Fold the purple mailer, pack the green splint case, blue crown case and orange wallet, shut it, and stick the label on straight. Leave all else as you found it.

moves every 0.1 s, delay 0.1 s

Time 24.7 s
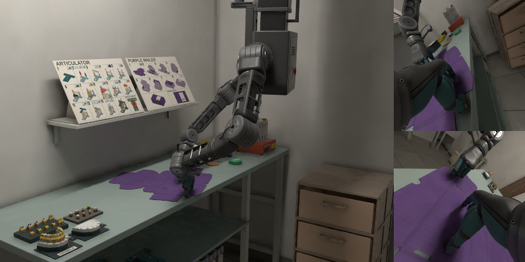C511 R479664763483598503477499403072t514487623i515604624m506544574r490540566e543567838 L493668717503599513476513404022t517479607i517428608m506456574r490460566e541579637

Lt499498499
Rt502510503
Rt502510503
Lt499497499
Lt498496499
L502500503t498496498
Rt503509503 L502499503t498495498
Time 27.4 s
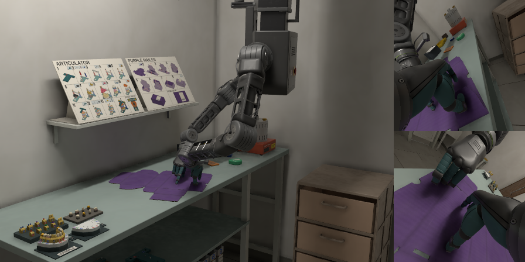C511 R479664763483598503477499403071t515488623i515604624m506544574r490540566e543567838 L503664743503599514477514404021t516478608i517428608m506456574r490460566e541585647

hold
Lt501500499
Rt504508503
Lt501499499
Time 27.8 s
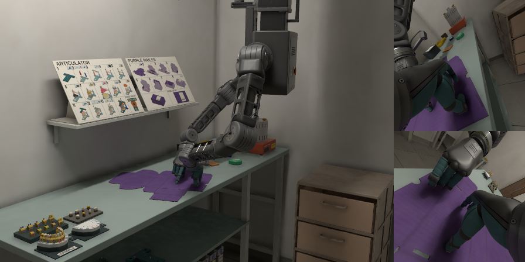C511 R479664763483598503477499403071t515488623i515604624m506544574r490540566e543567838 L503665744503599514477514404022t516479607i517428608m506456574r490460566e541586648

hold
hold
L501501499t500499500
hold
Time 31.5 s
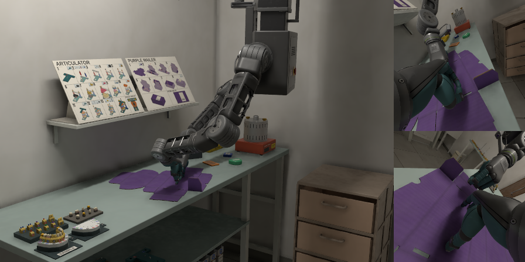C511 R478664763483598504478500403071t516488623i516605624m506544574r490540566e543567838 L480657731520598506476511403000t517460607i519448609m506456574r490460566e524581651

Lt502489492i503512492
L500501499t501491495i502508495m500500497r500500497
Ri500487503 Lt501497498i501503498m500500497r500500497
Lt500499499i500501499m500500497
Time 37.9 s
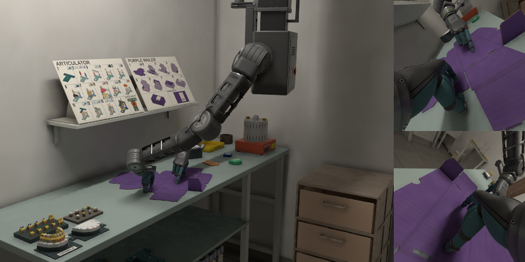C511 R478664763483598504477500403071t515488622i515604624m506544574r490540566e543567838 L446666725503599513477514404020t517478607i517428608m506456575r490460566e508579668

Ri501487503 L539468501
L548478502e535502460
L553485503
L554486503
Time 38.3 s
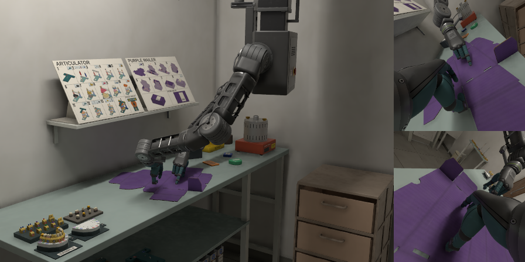C511 R478664763483598504477500403071t516488622i516604624m506544574r490540566e543567838 L459655725503599513477513404020t517478607i517428608m506456575r490460566e519580652

L553487502
L553489502500501500500
L554494501499501500500
L554500500498500500500
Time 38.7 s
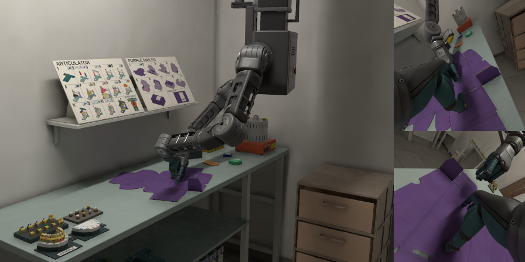C511 R478664763483598504477500403071t516488622i516604624m506544574r490540566e543567838 L480650726502599513477513404020t517478607i517428608m506456575r490460566e531577639

L546508498498500500500
L535515498
L520521499499500500500
L508523500
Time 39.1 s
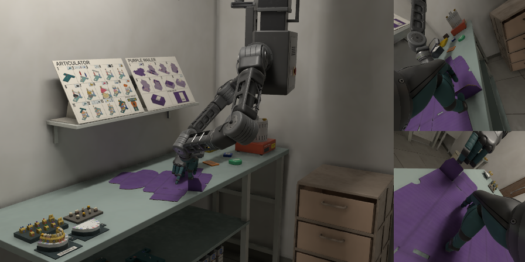C511 R478664763483598504477500403071t516488622i515604624m506544574r490540566e543567838 L497651726502599511477511403020t517478607i517428608m506456575r490460566e540575632

L501516500
L500507500
Ri500487503
hold
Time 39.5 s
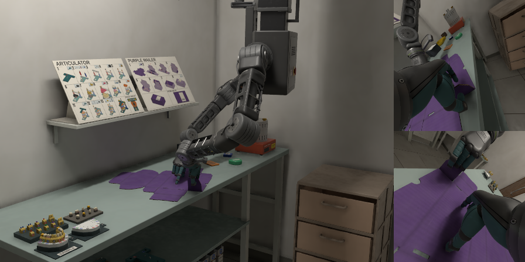C511 R478664763483598504477500403071t516488622i516604624m506544574r490540566e543567838 L500658726502599510477510403020t517478607i517428608m506456575r490460566e541577634

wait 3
Lt501496500i501505500
hold
Li501505500
Lt500498500i500505500
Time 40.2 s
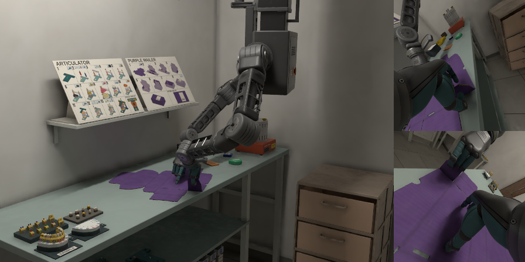C511 R478664763483598504477500403071t516488622i515604624m506544574r490540566e543567838 L500658726502599510477510403016t517475607i517432608m506456575r490460566e541577634

Lt500498500i501505500
Lt500498500i501505500
Lt500497500i501505500
Lt500496500i500505500
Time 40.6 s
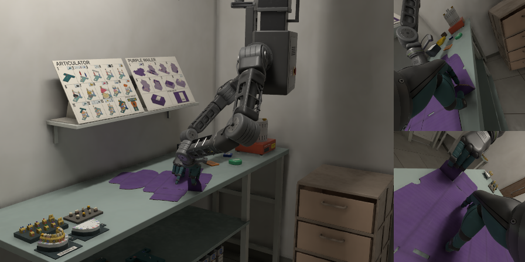C511 R478664763483598504477500403071t516488622i515604624m506544574r490540566e543567838 L500658726502599510477510403010t518472607i518437608m506456575r490460566e541577634

Lt500496500i500505500
Lt500496500i500505500
Lt500496500i501505500
Li501505499
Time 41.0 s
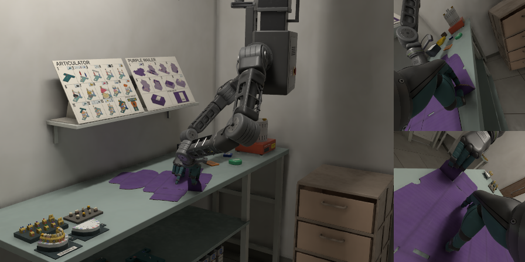C511 R478664763483598504477500403071t516488622i515604624m506544574r490540566e543567838 L500658726502599510477510403004t517468607i518443608m506456575r490460566e541577634

Lt500496499i500504499
Lt500500499i500502499m500500499r500500499
Ri501488503 Lt501496497i501504497m500500497r500500497
Lt501492495i501507495
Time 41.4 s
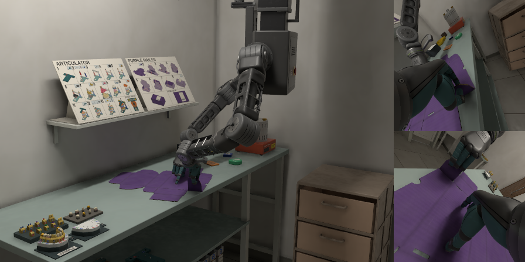C511 R478664763483598504477500403071t516488622i515604624m506544574r490540566e543567838 L500658726502599510477510403000t517465607i519448608m507456575r490460566e541577634

Lt502490494i502508494m500500497r500500497
Lt501489494i502509495m500500497r500500497
Lt501488494m500500497
Lm500500497r500500497
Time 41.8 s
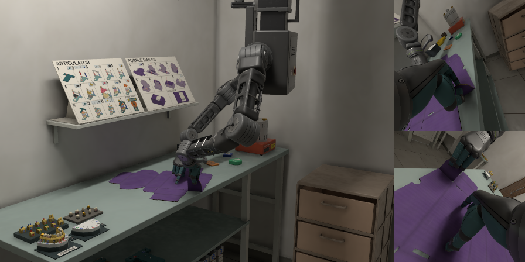C511 R478664763483598504477500403071t516488622i515604624m506544574r490540566e543567838 L500658726502599510477510403000t518464606i520450606m507455572r490460562e541577634

Lm500500497r500500497
Lm500500497
L500500499i502509494m500500497r500499497
L497498500500500499500
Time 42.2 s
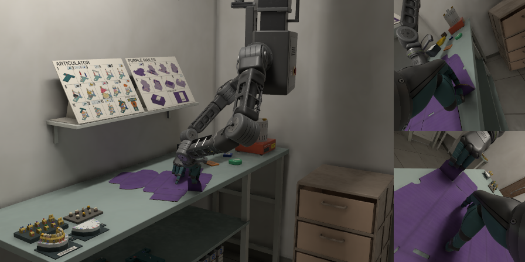C511 R478664763483598504477500403071t516488622i515604624m506544574r490540566e543567838 L500658726502599510477511403000t517464606i519450607m507455568r490460559e541577634

Ri501487503 L493495501499501497500m500500497
L487492503499501496500m500500497r500499499
L481491504499500496500
L475492505499500495500
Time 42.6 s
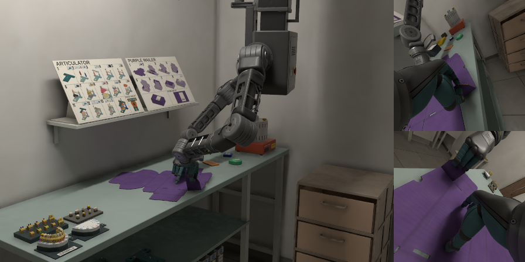C511 R478664763483598504477500403071t516488622i514604624m506544574r490540566e543567838 L497657727506599509476511403000t517464606i519450607m507455564r490458556e539577636

L472494507499500494500
Ri504488503 L470497508499501494500
Ri505489503 L472502507498501494500
Ri506489503 L475508506498500495500
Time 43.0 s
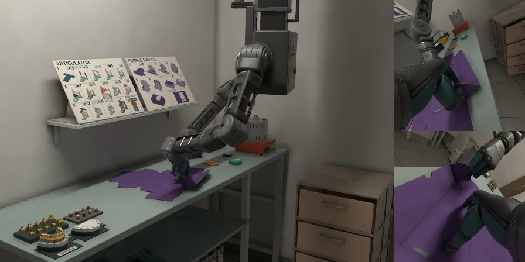C511 R477664763483598505476500403070t516488622i512603624m506544574r490540566e542567838 L487655729514599508476511403000t519464606i519450607m507455564r490458556e531579642

L479512506499500495500
Ri507489503 L485514504499501496500
L490514503499501497500
L495511501499500498500
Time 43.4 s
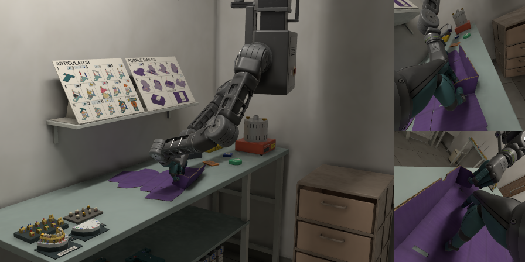C511 R477664763482598505476500403070t518488622i513603624m506544574r490540566e542567838 L479657731521598506476511403000t520464606i520450607m507455563r490458556e524581650

Ri507489503 Lt498490495r500499500
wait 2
Rt500504500
Rt499504500
hold
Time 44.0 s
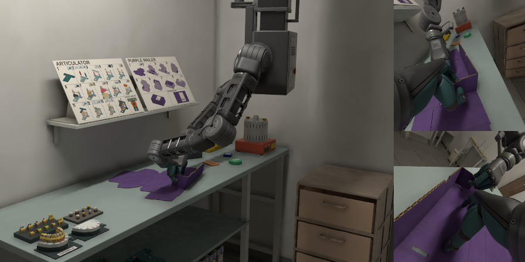C511 R477664763482598505475500403070t518488622i515603624m506544574r490540566e542567838 L478658731522597505477510403000t520464606i520450607m506455562r490457556e522582653

hold
Rt499504501i507488503
hold
Lt497490495i502510493
hold
Rt498504501
hold
hold
hold
Rt497504500
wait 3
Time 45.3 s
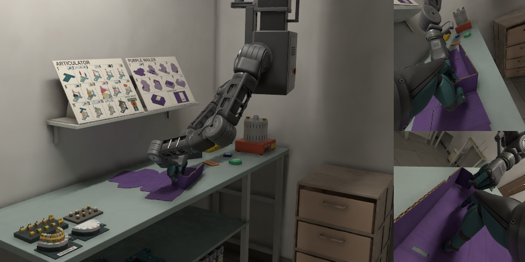C511 R477664763482598504475500403071t518488622i515603624m506544574r490540566e543567838 L478658731522597505477510403000t520464606i520450606m506455562r490457556e522582653

Rt496504501
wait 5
Rt495504500
hold
L503501500t496490495i502511492
hold
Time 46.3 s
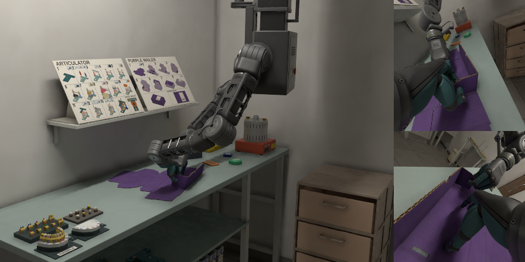C511 R477664763482598504475500403070t516488622i515603624m506544574r490540566e543567838 L478658731522597505477510403000t520464606i520450606m506455562r490457556e522582653

Rt497504501
hold
hold
Ri506489503 L502501500
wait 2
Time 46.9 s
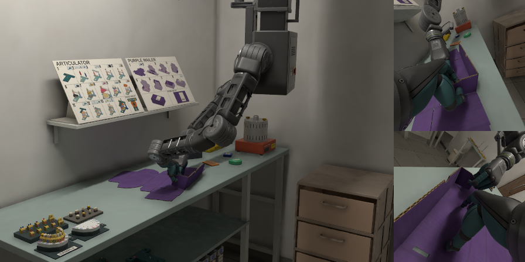C511 R477664763482598504475499403069t515489622i515603624m506544574r490540566e543567838 L478658731522597505477510403000t518464606i520450607m507455563r490457556e522582653

hold
Lt498491496i502510493m500500499
Lt499496498i501505497m499500500
Lt500501500i500499500m500500501
Rt498503500 Lt500503500i500497500m500500501
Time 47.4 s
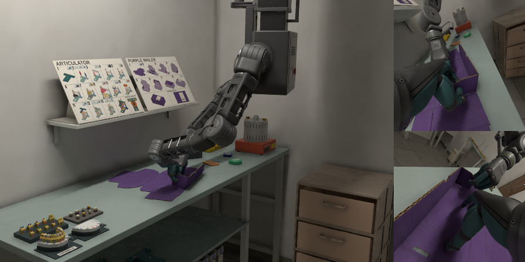C511 R477664763482598504475500403069t515489622i515603624m506544574r490540566e543567838 L478658731522597505477510403000t518464606i520450607m506455562r490457556e522582653

Lt500505500i499495500
Lt499512500i498483500m500501503r500501503
L502500500t499513501i497481501m500502507r500502506
Lt499509501m500502508r500503507
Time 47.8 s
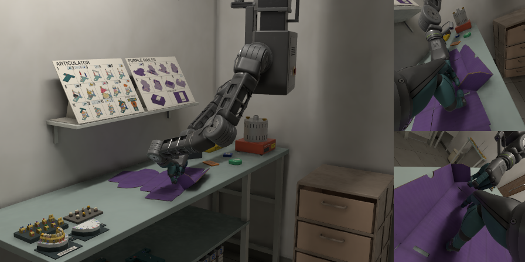C511 R477664763482598504475500403069t515489622i515603624m506544574r490540566e543567838 L478658731522597505477510403010t518473606i519439607m506455565r490458558e522582653

Lt499503500m500501507r500502506
Lm500500504r500501504
hold
L494500500502501504500
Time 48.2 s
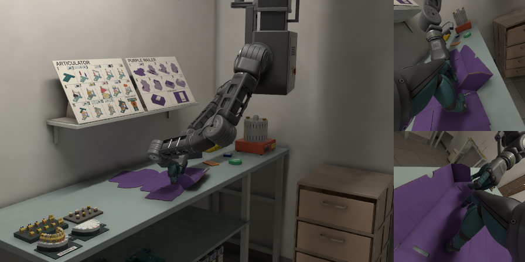C511 R477664763482598504475500403069t515489622i515603624m506544574r490540566e543567838 L478658731522597505477510403020t517478607i517428608m506457573r490460565e522582653

L483498502505502510500m500500501r500500501
L470496501506503514500
L462496498506503513500
L455498494504502509500
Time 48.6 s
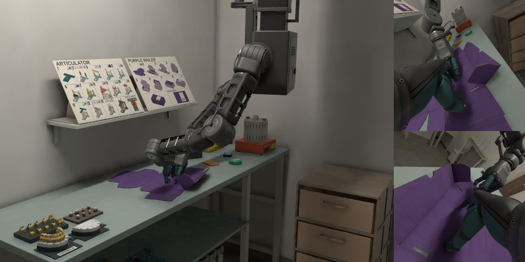C511 R477664763482598504475500403069t515489622i515603624m506544574r490540566e543567838 L469657732509599511472513405020t517478606i517428608m506457574r490460566e521581653

L453503490
L453507489
L456511489
L468518493
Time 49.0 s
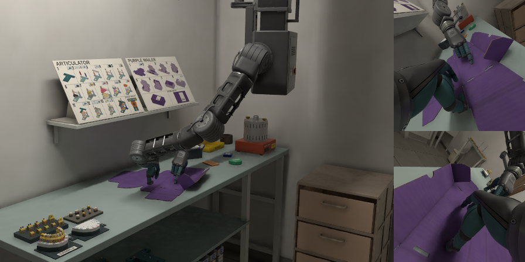C511 R477664763482598504475500403069t515489622i515603624m506544574r490540566e543567838 L449658728504599514470514406020t516478606i517428608m506457574r490460566e511579662

L483526497
L496524499
hold
hold
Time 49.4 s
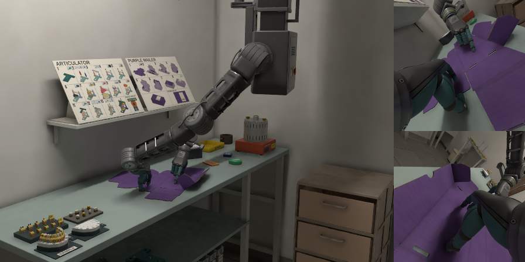C511 R477664764482598504475500403069t515489622i516603624m506544574r490540566e543567838 L442666728504599514470514406021t516478606i517428608m506457574r490460566e501575676

Rt499503500
hold
Rt499503501
hold
L503502500
Ri505489503
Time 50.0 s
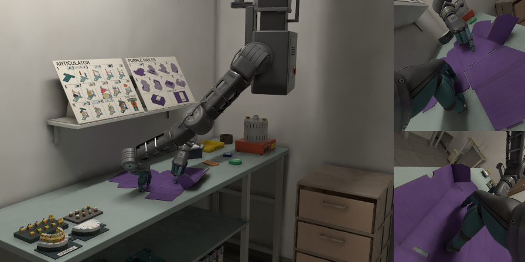C511 R477664763482598504475499403070t515489622i516602624m506544574r490540566e543567838 L442666727503599513470514406021t516478606i517428608m506457574r490460566e501575677

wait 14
Rt500503500
hold
hold
hold
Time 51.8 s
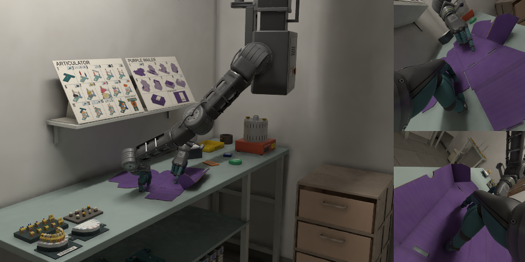C511 R477664764482598504475500403069t515489622i516603624m506544574r490540566e543567838 L442667727503599513470514406021t516478606i517428608m506457574r490460566e501575677

L508500497
L513500495
Ri504488503 L513501495
hold
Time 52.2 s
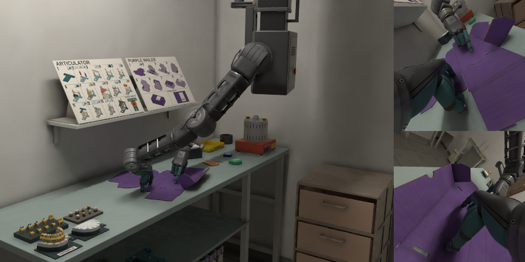C511 R477664763482598504475500403069t515489622i515603624m506544574r490540566e543567838 L445666726503599513470513405021t516478606i517428608m506457574r490460566e504577673

hold
L502500500
hold
hold
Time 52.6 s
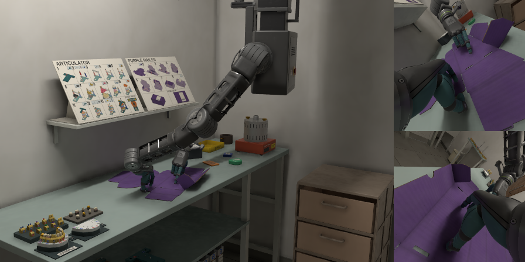C511 R477664763482598504475500403069t515489622i515603624m506544574r490540566e543567838 L445666726503599513470514406021t516478606i517428608m506457574r490460566e505577672

L502502499
L502503499
Rt501503501 L502504500
L502505500
L502506500
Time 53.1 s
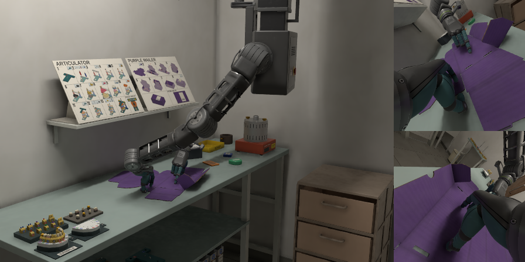C511 R477664763482598504475500403069t515489622i515603624m506544574r490540566e543567838 L445667726504599513470514406021t516478606i517428608m506457574r490460566e505577672

Ri505489503 L502506499
L502506500
L502506499
L502501500
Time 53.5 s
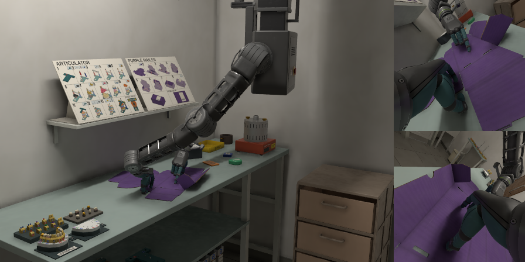C511 R477664763482598504475500403069t515489622i515602625m506544574r490540566e543567838 L445669726504599513470514406020t517478606i517428608m506457574r490460566e504577674

L503500500
hold
hold
Rt501503500
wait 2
L503501506500500499500
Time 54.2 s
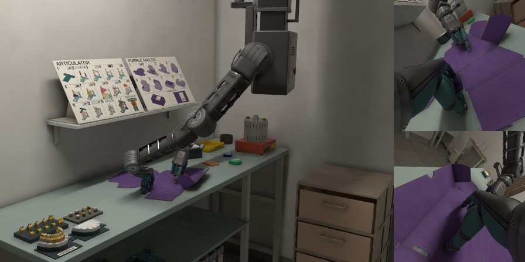C511 R477664764482598504476500403069t515489622i515603624m506544574r490540566e543567838 L445669726504599513470514406020t517478606i517428608m506457574r490460566e504577674

Rt502503501 L504501512
L504501513
L504501508
L504501506
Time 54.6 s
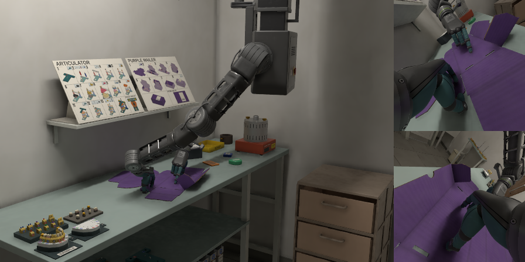C511 R477664763482598504476500403069t515489622i515602625m506544574r490540566e543567838 L446669729504599513470514406021t517478606i517428608m506457574r490460566e504577676

L504501507t500499500
hold
hold
L505502505t499497499
